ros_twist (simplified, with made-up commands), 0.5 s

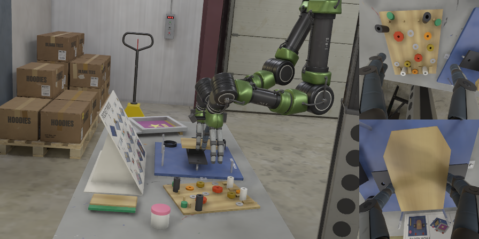R 458 80 93, 0 1 -100, -34 94 1, 99, tips 0 -57 145, 12 59 147, -12 59 147. L 356 358 155, 0 0 -100, 49 -87 0, 126, tips 0 75 145, 12 -74 147, -12 -74 147. Base. Camera 101 1660 587, 26 -93 -24, -95 -29 8

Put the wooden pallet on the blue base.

right_twist: {linear: {x: -0.001, y: 0.000, z: -0.045}, angular: {x: 0.00, y: 0.00, z: 0.00}}
right_gripper: {position: 0.084}
right_thumb: {thumb_x: 0.000, thumb_y: 0.000, thumb_z: 0.000}
right_index: {index_x: 0.000, index_y: 0.000, index_z: 0.000}
right_middle: {middle_x: 0.000, middle_y: 0.000, middle_z: 0.000}
left_twist: {linear: {x: 0.000, y: 0.000, z: 0.000}, angular: {x: 0.00, y: 0.00, z: 0.00}}
left_gripper: {position: 0.126}
left_thumb: {thumb_x: 0.000, thumb_y: 0.000, thumb_z: 0.000}
left_index: {index_x: 0.000, index_y: 0.000, index_z: 0.000}
left_middle: {middle_x: 0.000, middle_y: 0.000, middle_z: 0.000}
cmd_vel: {linear: {x: 0.000, y: 0.000}, angular: {z: 0.000}}
